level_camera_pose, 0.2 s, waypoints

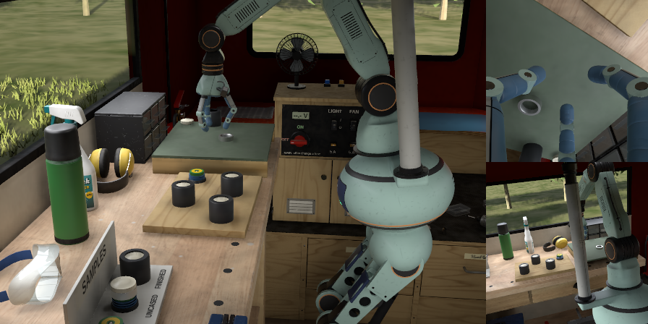R -86 465 1670, 0 100 0, -99 0 11, 54, tips 0 -35 146, 30 17 147, -30 17 147. Base. Camera 609, 0 33 94, 100 0 0
R478616668500600500401500511054t500500500i500500500m500500500 B500500500

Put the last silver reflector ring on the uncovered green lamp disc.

R482617680500600500401500511054t500500501i500501500
